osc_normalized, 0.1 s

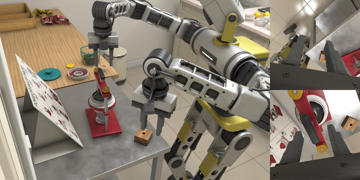R 507 -117 303, 0 0 -100, -98 18 0, 45. L 466 281 293, 0 0 -100, 69 -72 0, 36. Base. Camera 719 794 803, -30 -77 -56, -94 33 4

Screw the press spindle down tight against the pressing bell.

[-0.139, -0.076, -0.004, 0.000, 0.000, 0.000, 0.18, 0.000, 0.000, 0.000, 0.000, 0.000, 0.000, 0.34, 0.000, 0.000, 0.000]
